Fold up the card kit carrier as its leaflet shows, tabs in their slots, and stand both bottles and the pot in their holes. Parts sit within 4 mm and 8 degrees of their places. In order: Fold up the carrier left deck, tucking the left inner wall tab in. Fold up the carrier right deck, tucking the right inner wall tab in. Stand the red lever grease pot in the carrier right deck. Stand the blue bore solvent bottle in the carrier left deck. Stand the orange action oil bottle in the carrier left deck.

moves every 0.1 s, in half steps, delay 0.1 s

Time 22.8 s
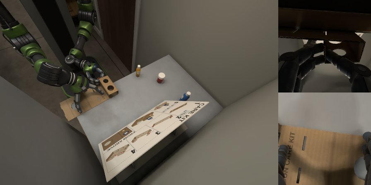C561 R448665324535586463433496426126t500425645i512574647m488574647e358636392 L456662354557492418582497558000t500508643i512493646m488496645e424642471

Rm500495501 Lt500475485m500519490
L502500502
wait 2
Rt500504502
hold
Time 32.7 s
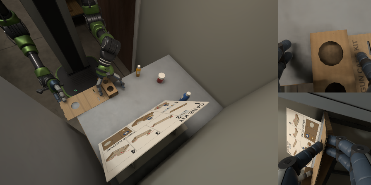C561 R412669325564504423472594481003t500489646i512510648m488508647e328642426 L474665343529583453409508458115t500566645i512434647m488434647e438638453

Rt500519490i500483493m500488494
Rt500529483i500474488m500481489
R500498500498500502500t500530481i500473486m500480488
R498498500493500509500i500474486
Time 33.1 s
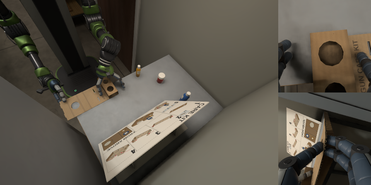C561 R412669325564504423472594481000t500492645i512509647m488504645e328642426 L474665343529583453409508458115t500567645i512434647m488434647e438638453

R498496502485500519500t500528482m500480488
R498492502476500532500 Lt500501501
R498490502471498544500
R500488502466498551500
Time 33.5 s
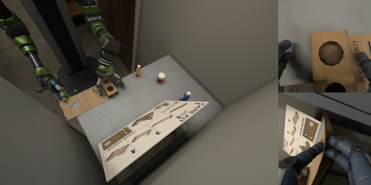C561 R412668325564504423464590475000t500492644i512508647m488504645e328642427 L474665343529583453409508458115t500567645i512434647m488434647e438638453

R500488502462500555500
R500488502460500555500
R500488502462500555500
R502486502462500555500
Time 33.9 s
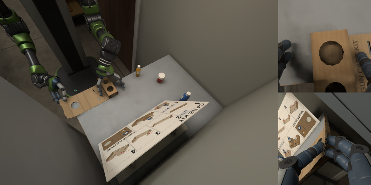C561 R413666325562508422439568458000t500492644i512508647m488504645e327642430 L474665344529583452409507459115t500567646i512434647m488434647e438638453

R502486504462500555500
R504488504462500555500
R504490504462498557500
R504490506462498557500 Lt500500499
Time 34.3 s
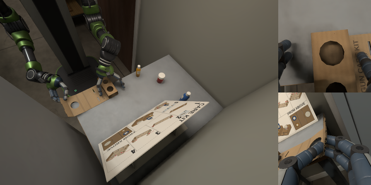C561 R413665325559510420423535447000t500492644i512508647m488504645e326641433 L474665344528583452409507459116t500567646i512434647m488434647e438638453

R504488506462498557500
R506488506462500555500
R507488508462500555500 Lt500499500
R509488507462500555500
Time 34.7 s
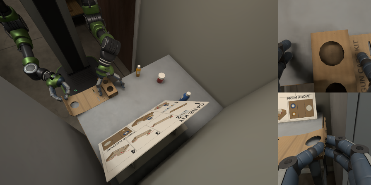C561 R414663326556511418418496443000t500492644i512508647m488504645e324641434 L474665343529583453409508458116t500567645i512434647m488434647e438638453

R509486507462500555500
R511486509462498557500 Lt500499501
R511484509462500557500
R513484511462500557500
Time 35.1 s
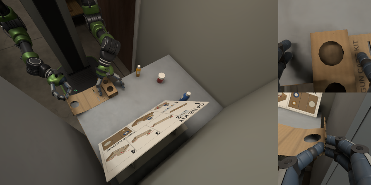C561 R416661327553509416425458449000t500493644i512508647m488504645e322640434 L474665343529583453409508458115t500567645i512434647m488434647e438638453

R515484513462500555500
R519484515462500555500
R521484516462500557500
R523484516462500557500
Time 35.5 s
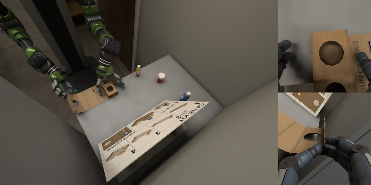C561 R418658329550507414444427462000t500493644i512508647m488504645e320640432 L474665343529583453409508459115t500567645i512434647m488434647e438638453

R525486518462500557500
R525488518462500555500 Lt500499501
R528492520462500555500
R528494520462500555500
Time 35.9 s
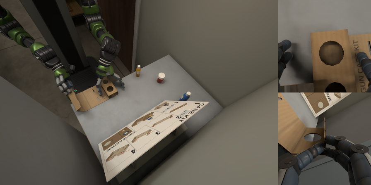C561 R422655332549504413472406480000t500493644i512508647m488504645e320641427 L474665343529583453409508458116t500567645i512434647m488434647e438638453

R528494520460500557500
R528494520460500557500
R528496520462500555500
R528496520462502555500
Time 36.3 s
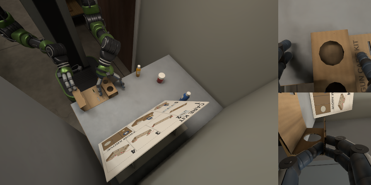C561 R427654335548499412504400503000t500493644i512508647m488504645e324642422 L474665343529583453409507459116t500567646i512434647m488434647e438638453

R528498520462502555500
R530498522462500555500
R528500522462500555500
R530500522462500555500 Lt500498501
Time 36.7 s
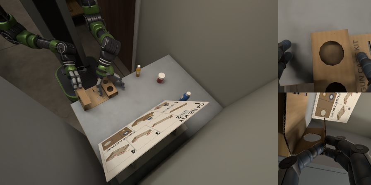C561 R432654338549496413535410524000t500493644i512508647m488504645e329643419 L474665343528583452409507459116t500567646i512434647m488434647e438638453

R528504522462500555500
R528506522462500555500
R528512520462500555500
R526514520460500555500 Lt500498500
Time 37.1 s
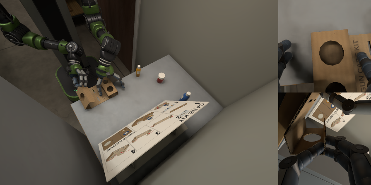C561 R437655342551493414561433542000t500493644i512508647m488504645e335643417 L474665343528583452409507459116t500567646i512434647m488434647e438638453

R525518518460500555500
R523520518460500555500
R521522516462500553500
R519524515464500553500
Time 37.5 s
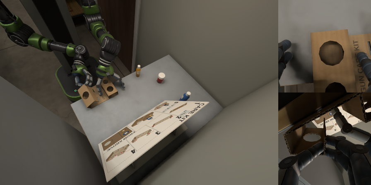C561 R441658345554490416577467554000t500493644i512508647m488504645e341643416 L474665343528583453409507459116t500567645i512434647m488434647e438638453

R515520511469502544500 Lt500497501
R509516509477500534500
R504510506484500521500
R502504504491500513500
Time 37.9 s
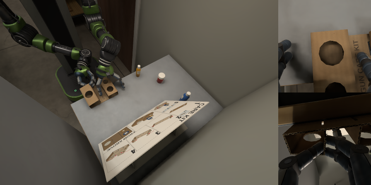C561 R444661347556490418582498557000t500493644i512508647m488504645e346642415 L474665343529583453409507459116t500567645i512434647m488434647e438638453

hold
hold
hold
R500500502493500511500
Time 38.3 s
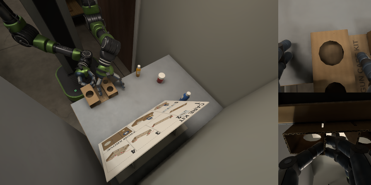C561 R445662347557489418582505557000t500493644i512508647m488504645e347642415 L474665343528583453409507459115t500567645i512434647m488434647e438638453

R500502502489500517500
R500502502491500519500 Lt500497502
R498502500
R496500498501500508500
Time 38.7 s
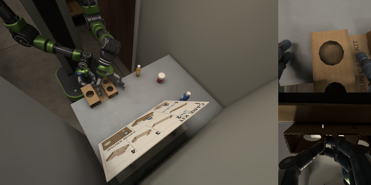C561 R445663347557490419582512556000t500493644i512508647m488504645e347642415 L474665343528583452409507459115t500567645i512434647m488434647e438638453

R492500497502498506500t500527483i500474485
R492498497507498508500
R494498498509500507500
R498498502511500507500 Lt500496501
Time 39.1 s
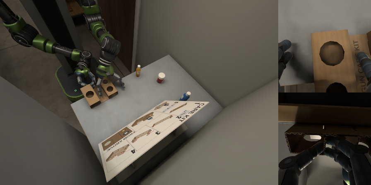C561 R444663347558493419581514557000t500493644i512508647m488504645e345642415 L474665343528583452409507459116t500568646i512434647m488434647e438638453

R502500506512500505500
R504502506516500499500
R504504506521502492500 Lt500496501
R504504504525502488500
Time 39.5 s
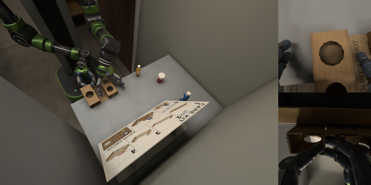C561 R444663347557499418581511557000t500493644i512508647m488504645e345642415 L474665343528583452409507459115t500567646i512434647m488434647e438638453

R504506504525502488500 Lt500496500
R502506504517500491500
Ri500477487
R500506502506500500500 Lt500497501
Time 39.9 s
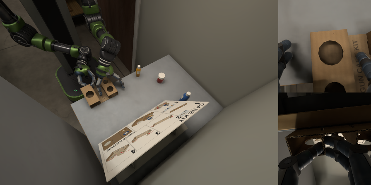C561 R445663347556505417583499556000t500492644i512506646m488505645e345642415 L474665343528583452409507459115t500566645i512434647m488434647e438638453

hold
hold
hold
R500502502504500498500t500515493i500488494m500489495
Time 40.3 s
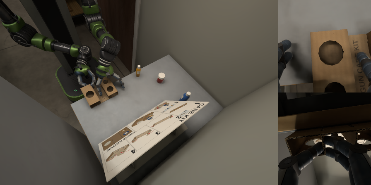C561 R445663347556506417583496556000t500492644i512505646m488505645e345642416 L474665343529583453409508458115t500566645i512434647m488434647e438638453

R500500502508500493500t500501500i500500501m500499500
R498500504511500487500t500499500i500502500m500501500 Lt500497502
R496500506515500481500t500498500i500503500m500502500
R489500515518500477500t500497499i500504499m500503500
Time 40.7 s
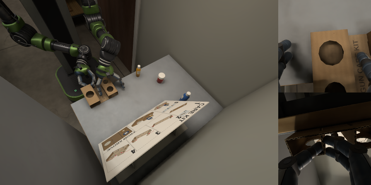C561 R445663348556506418582490556000t500490645i512507647m488507645e344642416 L474665343529583453409507459115t500567645i512434647m488434647e438638453

R484500525520500472500t500493499i500510500m500509500
R477498534520500472500t500490500i500511500m500512501
R473496538516500475500m500509501
R473494536513500481500t500496501 L502512500
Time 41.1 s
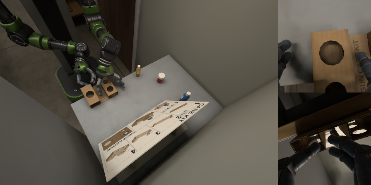C561 R442663352557506418579472554017t500482645i512516646m488516646e340643416 L474665343528583452409507459116t500567646i512434647m488434647e438638453

R472488530509500487500 L506512496
R468478523517504485500 L511512487t500496501
R459470515526508476500 L516510479504498494500
R456464497539512463500 L520510472
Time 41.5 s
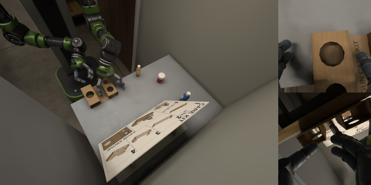C561 R438662357558507419577462551022t500480646i512519646m488519646e334643417 L475665343528583452409507459116t500568646i512434647m488434647e439637452

R455464483549514454500 L524510470t500495501
R454462471556516448500 L526510468
R453462467558516445500 L526510468t500494501
R455460467560518445500 L526510468
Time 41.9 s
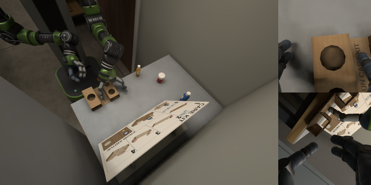C561 R429655354554516417565429528022t500480646i512519646m488519646e327642418 L478665337528583453409508459117t500569645i512434647m488434647e441635447

R455460465560518445500 L524510468t500493502
R455460467560518445500 L524510470t500493502
R455462467558518445500 L522510472
R461462467556524446500 L518510479t500492503
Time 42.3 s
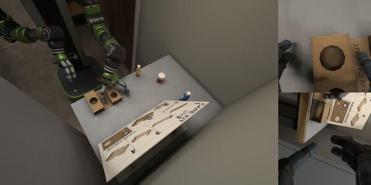C561 R422650349552527419543410498022t500480646i512519646m488519646e323642421 L482665333528583453409508459117t500568645i512434647m488434647e444633442

R467464466556530450500 L513508485
R475468468555536454500 L509500491
R482470469555542458500 L506486496
R486470469555544460500 L504464500t500493502
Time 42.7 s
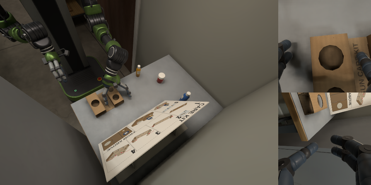C561 R416643343548540422507409459022t500480646i512519646m488519646e325642423 L484665329529583453409508459114t500566646i512434647m488434647e446631439

R486468469555546462500 L500440502
R486468469555548462500 L498424502t500503499
R484470471555548462500 L498422502t500506498
R486470469555548462500 L498434502
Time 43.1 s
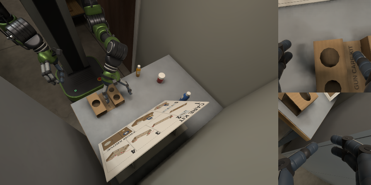C561 R413639337537555425473430434022t500480646i512519646m488519646e334643418 L484655329531583454410510458110t500562647i512434647m488434647e446630438

R485472467555548462500 L498452502
R485470467555548462500 L498472502
R483472467555548462500
R484472469553546462500
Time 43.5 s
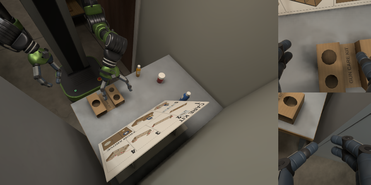C561 R411634332532570436441462429022t500480646i512519646m488519646e341642410 L484648329531583454410510458115t500566646i512434647m488434647e447629436

R486474471549544464500
R488478477540534471500
R491484485529524480500
R495490492515514489500
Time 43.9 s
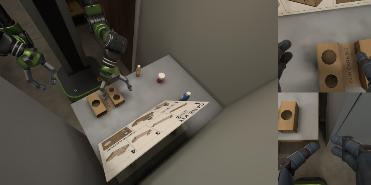C561 R409631327533580450421495439022t500480646i512519646m488519646e343641402 L484647329531583454410510458115t500566646i512434647m488434647e447628435

hold
hold
hold
L509498507500498500500t500496500i500504500m500504500
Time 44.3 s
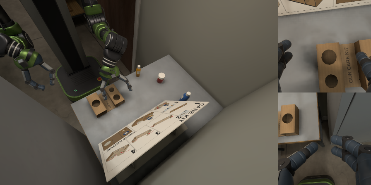C561 R408630327534581452418500443022t500480646i512519646m488519646e344641401 L484647329531583454410510458115t500566646i512434647m488434647e447628435

L521496516500496502500t500488500i500511500m500512500
L543494533500492502500i500511500m500512500
L562492549498488504500t500489500i500511500m500512500
L583490566498484504500t500498500i500499500m500501500
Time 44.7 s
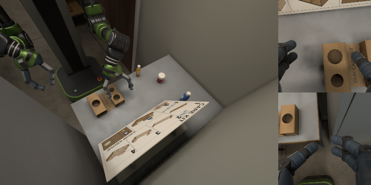C561 R408630326534581452418500443022t500480646i512519646m488519646e344641401 L489647332531584455411510456094t500556646i512444647m488445647e448629436

L596488577498480506500t500491500i500507500m500507500
L605486582498478506500t500497500i500503500m500503500
L607486584498478506500t500496500m500505500
L609484584498478506500t500499500i500504500m500503500
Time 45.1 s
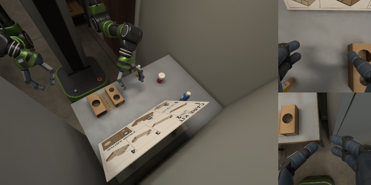C561 R408630327534581452418500443022t500480646i512519646m488519646e344641401 L505645345533584458416506446082t500549646i512449647m488451647e453630442

L607486584500478506500t500489499i500508500m500508500
L607486582500478506500t500499500i500502500m500501500
L607486582500478506500t500492500i500506500m500506500
L598488577498480506500t500505500i500499500m500498500
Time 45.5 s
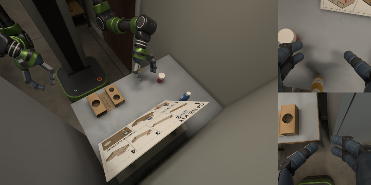C561 R408630327534581452418500443022t500480646i512519646m488519646e344641401 L523643359535585462423503436073t500544645i512454647m488455647e459630446

L585488568498484504500m500498500
L564490551500488502500
L543492535500492502500
L521496518
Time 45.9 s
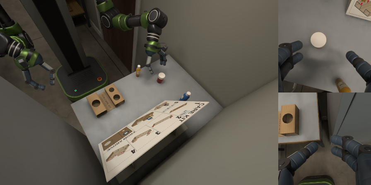C561 R409630327534581452418500443022t500480646i512519646m488519646e344641401 L538641369536586464430500429077t500548645i512454647m488454647e466628449

L509498509500496500500
hold
L498498502
hold
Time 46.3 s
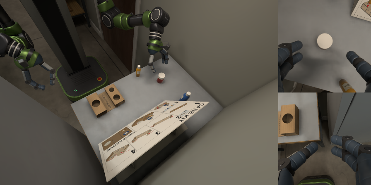C561 R409630327534581452418500443022t500480646i512519646m488519646e344641401 L540641371536586465431500428078t500548645i512454647m488453647e467627450

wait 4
L496496500
hold
hold
hold
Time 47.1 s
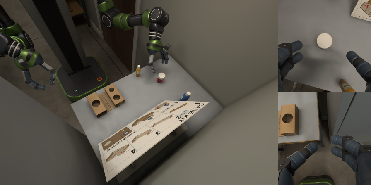C561 R409630327534581452418500443022t500480646i512519646m488519646e344641401 L539641371537586465431500427078t500548645i512454647m488453647e467627450

L504512496t500495500i500504500m500504500
L509524491m500505500
L517542485t500495500i500504500
L521550480t500495500i500505500m500505500
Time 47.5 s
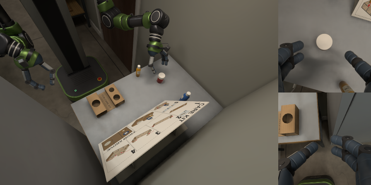C561 R408630327534581452418500443022t500480646i512519646m488519646e344641401 L540644370537586465431500427071t500544645i512456647m488457647e467627450

L520552478t500495500i500505500m500505500
L519546481t500495500i500505500m500505500
L513536485t500495500i500505500m500505500
L509526491t500495500i500505500m500505500
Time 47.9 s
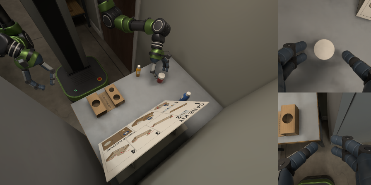C561 R409630327534581452418500443022t500480646i512519646m488519646e344641401 L544651367536586465431500427062t500540645i512461647m488461647e468626448

L504514496t500495500i500505500m500505500
Lt500495500i500505500m500505500
L500500500t500495500i500505500m500505500
Lt500495500i500506500m500505500
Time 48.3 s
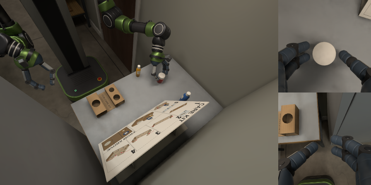C561 R409630327534581452418500443022t500480646i512519646m488519646e344641401 L545655365536586465431500427049t500533645i512467647m488467647e469626448

Lt500495500i500506500m500505500
Lt500495500i500506500m500505500
Lt500495500i500506500m500505500
Lt500495500i500506500m500505500
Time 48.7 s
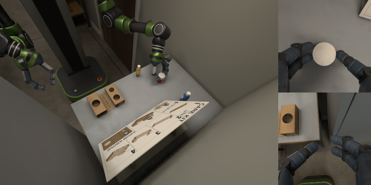C561 R409630327534581452418500443022t500480646i512519646m488519646e344641401 L545655365537586465431500427039t500528645i512472647m488472647e469625448

Lt500499500i500506500m500505500
Lt500498499i500502499m500502499
Lt500493498i500505498m500505498
Lt500488496i500507497m500507497
L498494500t500488497i500508498m500508498
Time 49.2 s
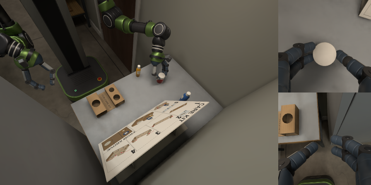C561 R409630327534581452418500443022t500480646i512519646m488519646e344641401 L545655365537586465431500427034t500526645i512476647m488475646e469625448

L498486500i500508498
L494472500500502500500
L490456499
L477444492500504500500
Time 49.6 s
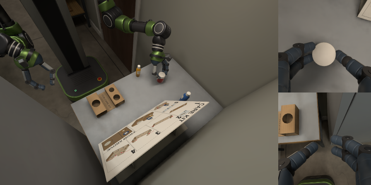C561 R409630327534581452418500443022t500480646i512519646m488519646e344641401 L545653365536586465431500428033t500525645i512476647m488475646e469625448

L458436481498508498500
L435434469496512498500
L415440460496516498500
L398448452496520496500
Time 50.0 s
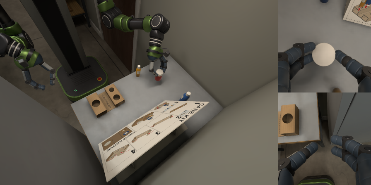C561 R409630327534581452418500443022t500480646i512519646m488519646e344641401 L539644362536586463428500430032t500525645i512476647m488475646e468625446

L388458446496522496500
L381470445496524496500
L379480443494524498500
L379488443494524496500
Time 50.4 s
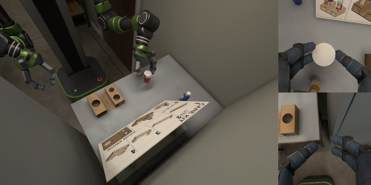C561 R408630327534581452418500443022t500480646i512519646m488519646e344641401 L519636352532584456419500441032t500525645i512476647m488475646e462627443

L377494443494524496500
L377498443494524496500
L377498441494526496500
L377500441494526498500
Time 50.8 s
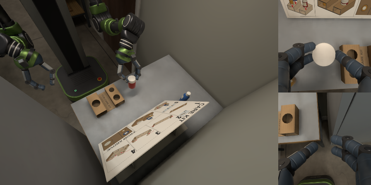C561 R408630327534581452418500443022t500480646i512519646m488519646e344641401 L498635342527582449412500453032t500525645i512476647m488475646e455629441

L377500441494526498500
L377502443494524498500
L377506443494524496500
L383510445494524496500
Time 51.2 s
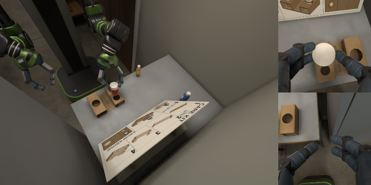C561 R408630327534581452418500443022t500480646i512519646m488519646e344641401 L477636332520580443406500466032t500525645i512476647m488475646e448630438

L392516448496522496500
L410522457496518498500
L431526469496514498500
L454526481
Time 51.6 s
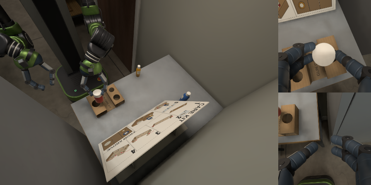C561 R408630326534581452418500443022t500480646i512519646m488519646e344641401 L461638324516578439403501477032t500525645i512476647m488475646e442630435

L475522492498506500500
L490514499
hold
L500502502
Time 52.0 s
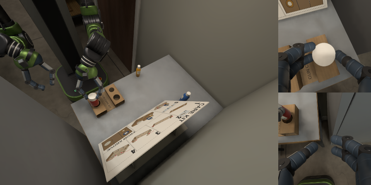C561 R408630326534581452418500443022t500480646i512519646m488519646e344641401 L455642321513577438402501481032t500525645i512476647m488475646e440630436

hold
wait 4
L502498504
hold
hold
